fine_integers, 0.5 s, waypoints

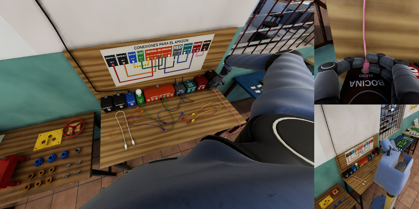R 699 -891 36, 7 8 -99, 8 99 9, 6, tips 0 -18 159, 15 7 160, -15 16 161. Base. Head -20 54. Camera 125 -37 885, 55 -20 -81, -34 -94 -1
69899,-89133,3602,1204,30653,1314,615,0,-1758,15893,1517,655,16047,-1517,1558,16074,0,0,0,-3492,9438

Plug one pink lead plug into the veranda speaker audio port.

69968,-89149,3486,1300,30660,1353,0,0,-845,15379,1517,-104,15637,-1517,693,15651,6,7,8,-3487,9435
